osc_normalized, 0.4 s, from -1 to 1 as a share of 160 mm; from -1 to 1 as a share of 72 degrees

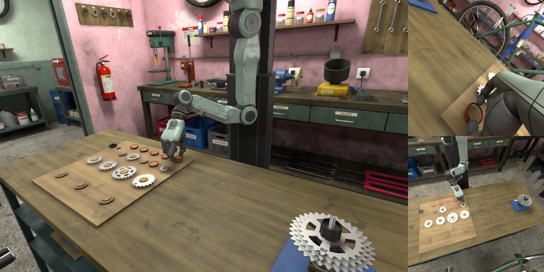R 421 -205 23, 2 0 -100, 100 0 2, 20, tips 23 29 129, 23 82 131, 8 52 82, -13 49 73. Base. Camera 1150 226 450, -86 -36 -37, -36 93 -5

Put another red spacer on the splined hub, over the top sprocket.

[0.201, 0.288, 0.235, -0.001, -0.001, -0.007, 0.92, 0.000, 0.000, 0.000, 0.000, 0.000, 0.000, 0.000, 0.000, 0.000, 0.000, 0.000, 0.000, 0.000, 0.000, 0.000]
